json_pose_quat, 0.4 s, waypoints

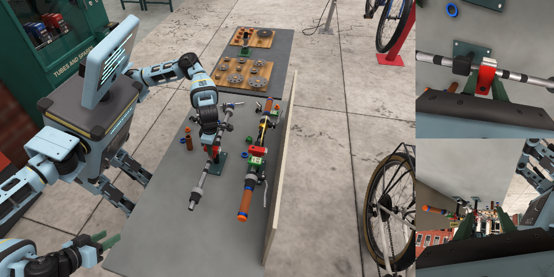R 357 -432 229, 17 78 -60, -97 1 -25, 52. L 547 58 166, 1 0 -100, 0 -100 0, 29. Base. Camera 798 -620 987, -25 65 -72, 95 30 -6
{"right": {"position": [0.357, -0.432, 0.229], "rotation": [0.389, -0.666, 0.597, 0.223], "gripper": 0.052}, "left": {"position": [0.547, 0.058, 0.166], "rotation": [0.002, 1.000, 0.000, 0.007], "gripper": 0.029}, "base": [0.000, 0.000, 0.000]}

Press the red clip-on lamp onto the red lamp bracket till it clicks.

{"right": {"rotation": [0.392, -0.665, 0.595, 0.223]}, "left": {"position": [0.547, 0.059, 0.153], "rotation": [0.001, 1.000, 0.006, 0.005], "gripper": 0.000}}
